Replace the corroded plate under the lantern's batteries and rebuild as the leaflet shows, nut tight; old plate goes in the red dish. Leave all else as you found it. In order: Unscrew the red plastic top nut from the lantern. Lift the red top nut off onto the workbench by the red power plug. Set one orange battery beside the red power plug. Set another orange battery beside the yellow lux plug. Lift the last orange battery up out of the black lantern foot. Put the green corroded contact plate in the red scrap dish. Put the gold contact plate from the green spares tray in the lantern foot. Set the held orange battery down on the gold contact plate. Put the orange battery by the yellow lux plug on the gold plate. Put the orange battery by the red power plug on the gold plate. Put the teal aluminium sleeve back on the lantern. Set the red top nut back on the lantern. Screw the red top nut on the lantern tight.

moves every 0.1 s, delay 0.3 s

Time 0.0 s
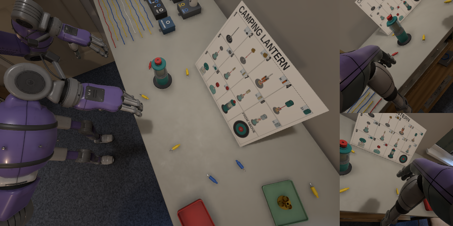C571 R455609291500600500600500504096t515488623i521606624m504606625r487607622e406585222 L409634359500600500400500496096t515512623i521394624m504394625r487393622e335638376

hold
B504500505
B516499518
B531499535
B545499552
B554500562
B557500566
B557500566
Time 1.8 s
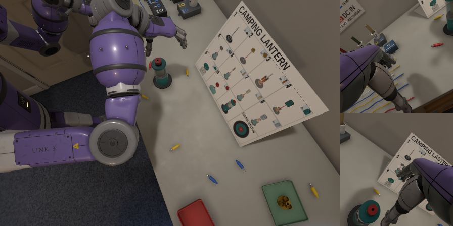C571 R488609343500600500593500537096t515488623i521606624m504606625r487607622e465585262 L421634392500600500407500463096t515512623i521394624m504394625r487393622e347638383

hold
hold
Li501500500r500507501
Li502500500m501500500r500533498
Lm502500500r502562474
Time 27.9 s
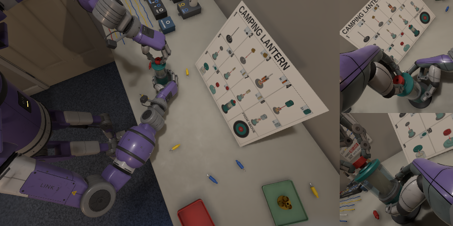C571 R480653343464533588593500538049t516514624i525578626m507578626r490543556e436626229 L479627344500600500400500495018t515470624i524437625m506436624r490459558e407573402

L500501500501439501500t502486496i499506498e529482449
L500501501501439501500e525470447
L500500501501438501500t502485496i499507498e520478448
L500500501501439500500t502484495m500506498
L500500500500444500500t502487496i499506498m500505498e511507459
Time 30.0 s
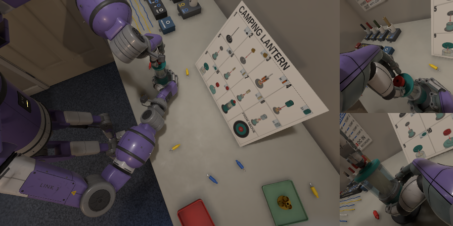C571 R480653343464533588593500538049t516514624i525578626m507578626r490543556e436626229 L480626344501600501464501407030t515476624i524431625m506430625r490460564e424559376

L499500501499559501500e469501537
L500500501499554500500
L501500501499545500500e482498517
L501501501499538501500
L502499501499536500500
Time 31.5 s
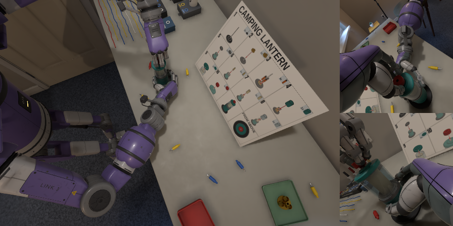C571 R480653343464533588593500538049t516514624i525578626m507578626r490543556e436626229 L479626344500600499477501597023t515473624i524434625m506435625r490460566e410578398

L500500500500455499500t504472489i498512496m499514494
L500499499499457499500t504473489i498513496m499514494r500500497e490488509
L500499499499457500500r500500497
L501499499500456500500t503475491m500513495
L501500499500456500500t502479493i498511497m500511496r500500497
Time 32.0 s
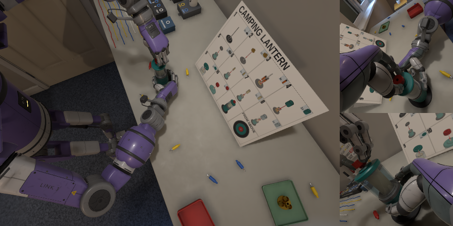C571 R480653343464533588593500538049t516514624i525578626m507578626r490543556e436626229 L479627345500600501431499572018t515469623i524436624m506437624r490460564e404573405

L501500499500450499500t502480493i499509497m500510496
L501500500500444500500t502482494i499507498m500508497r500499497
L501500500501439500500t502485495i499506498
L501500500501439500500t502486496m500507497r500499498e535504457
L501500500501440500500t502487496i499505498r500499498e533499454
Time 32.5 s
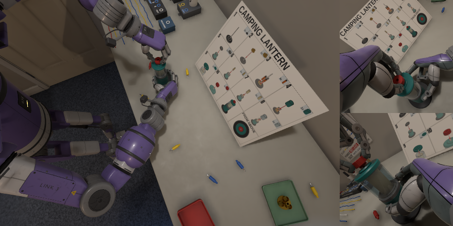C571 R480653343464533588593500538049t516514624i525578626m507578626r490543556e436626229 L479627344500600500400500499018t515469624i523437625m506438625r490460559e406572403

L500500500501438501500t503486496e531484449
L500500500501439501500t503485496i499505499r500499499e526471447
L500500500502439501500t503483495i499506499r500499499e521475446
L501499500501440501500t503481494i499507498m500508497
L500499500500442500500t503483495m500507497r500499500e512508459
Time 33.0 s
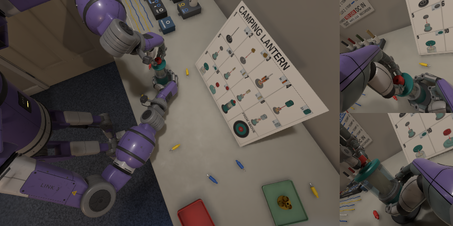C571 R480653343464533588593500538049t516514624i525578626m507578626r490543556e437626229 L479627344501600499456499410018t515470624i523437624m506438624r490458556e422571381

L499500500500457500500t501493498i500503499m500504499e508503469
L500499500501480501500t500501500i500499500m500501500r500501500
L500499500500494501500t500502500m500499500r500501500
Lt500502500i500498500m500499499
Lt501502500i500498500m500498499
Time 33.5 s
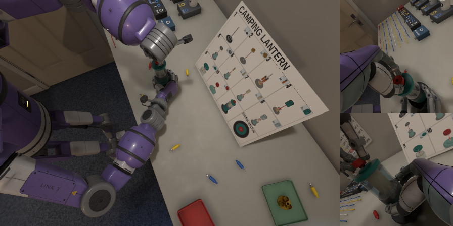C571 R480653343464533588593500538049t516514624i525578626m507578626r490543556e437626229 L480627344501600501552500415018t515470624i524437625m506437625r490457556e430567359

Lt501503500i500497500m500497500
L500500500500501500500m500497500
L500501500500518500500t500502500m500497500r500501504
L500500501500541500500i500498500m500497500r500501505e494492528
L500499501500556500500i500498501r500501505e489480537
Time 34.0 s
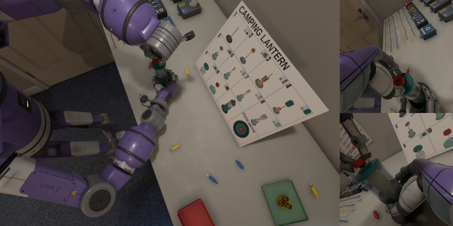C571 R480653343464533588593500538049t516514624i525578626m507578626r490543556e436626229 L480626344500600501557501418026t515474624i524433625m506434625r490458556e430567358

L500499500500560500500r500501506
L499501500500561501500r500501505
L500500500500560501500
L500500500500560501500m501500501r500500502
L500500500499560501500e470494546
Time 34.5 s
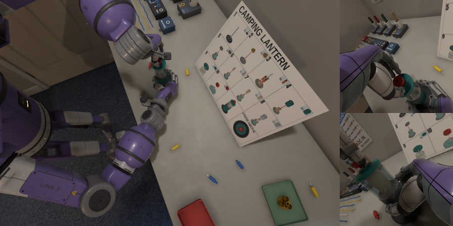C571 R480653343464533588593500538049t516514624i525578626m507578626r490543556e436626229 L480626344501600501477501403030t515475624i524430626m506431625r490460563e426560371

L499501500499560501500
L500500500499560500500e468499538
L500500501499553500500
L501499501499545500500
L501501501499538500500
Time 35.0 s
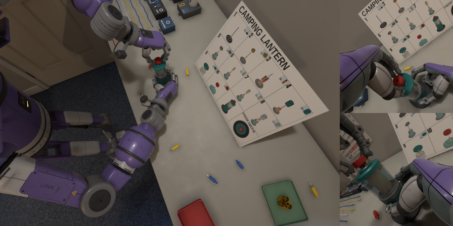C571 R480653343464533588593500538049t516514624i525578626m507578626r490543556e436626229 L479626344500600501403500477030t515476624i524431626m507431626r490460566e413556394

L501501501499536500500
L502500501499535500500
L502499500499534500500e500527504
L501500500499535501500t500499501i500504500m500504500e505542500
L500501501500541501500t500496501i500506500m500506500e511550491
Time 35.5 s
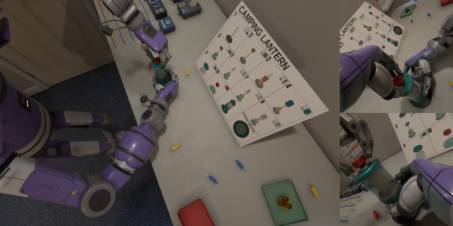C571 R480653343464533588593500538049t516514624i525578626m507578626r490543556e436626229 L479626344501600501415500553030t515476624i524431626m507431626r490460566e404558403

L500501501500547500500i500506500e519541480
L500501500499536500500t500494500
Lt500493498i500504499m499504498
L501500500501491500500t501487496i499506498m499506497r500500497
L501500501501468500500
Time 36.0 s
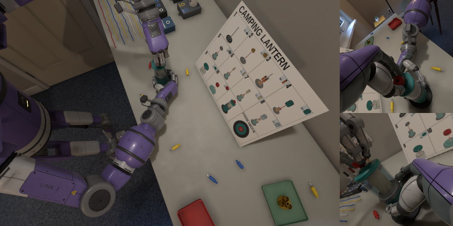C571 R480653343464533588593500538049t516514624i525578626m507578626r490543556e436626229 L479626344500600500472501596023t515473625i524436626m507435626r490460566e408577401

L501500501501456500500i499506498m500506498r500500497
L500500500500455499500t501487496i499507498r500500497
L500500500500458499500t501486496i499508498m500507498
L500500500499457500500r500500497
L500500500499456500500r500499497
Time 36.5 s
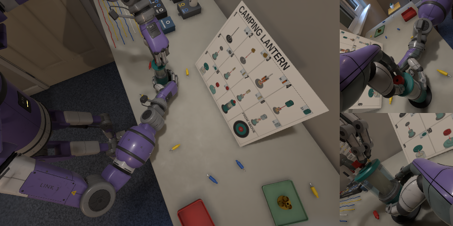C571 R480653343465533588593500538049t516514624i525578626m507578626r490543556e436626229 L479626344500600501438499578019t515471624i524437625m506437625r490460563e405576403

L500500500500455500500t501487497i499507498
L501500500500451500500t501488497i499506498r500499497
L501500500500444500500t501489497r500499498
L500500500501441500500t501490497i498505498m500505498e532502466
L500500500501438500500t501491498i499504499r500499499
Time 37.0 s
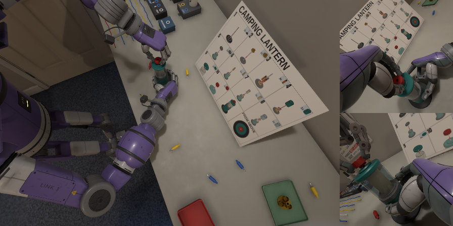C571 R480653343464533588593500538049t516514624i525578626m507578626r490543556e436626229 L479626344500600500400500510019t515471624i524438625m506437625r490459558e404571404

L500500500501438500500r500499499e534502453
L500501500501440501500i499504499e530486451
L499501500501438501500e527470446
L499500500501438501500m500504499e521474447
L500500500501440500500e515494453
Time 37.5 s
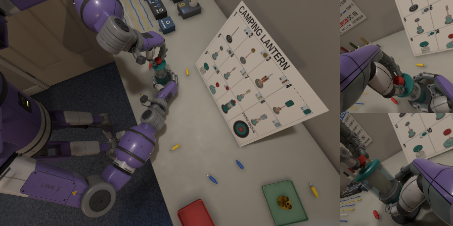C571 R480653343464533588593500538049t516514624i525578626m507578626r490543556e437626229 L480626344501600499444500417020t515472624i524438625m506437625r490457556e419573387

L500500500500441500500t501491498e513506456
L500500499500457500500t500496499i500502499m500502499
L500500499500478500500t500501500i500499500m500500499e503502483
L500500500500494500500m500499500
L500499500500499500500t500502500i500499500m500499500
